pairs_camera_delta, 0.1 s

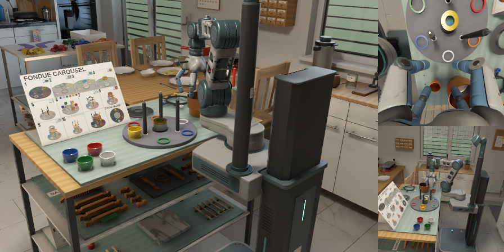R 16 -158 1627, -8 91 40, 11 -39 91, 77, tips 0 -48 157, 48 0 158, 0 48 157, -48 0 157. Base. Camera 673, 1 -92 -39

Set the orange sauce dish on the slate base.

position x=+53 y=+20 z=+33 rotation rx=-1.0 ry=-1.1 rz=+2.4 grip=+1 thumb thumb_x=+0 thumb_y=+0 thumb_z=+0 index index_x=+0 index_y=+0 index_z=+0 middle middle_x=+0 middle_y=+0 middle_z=+0 ring ring_x=+0 ring_y=+0 ring_z=+0 | base forward=+0 left=+0 turn_left=+0.0
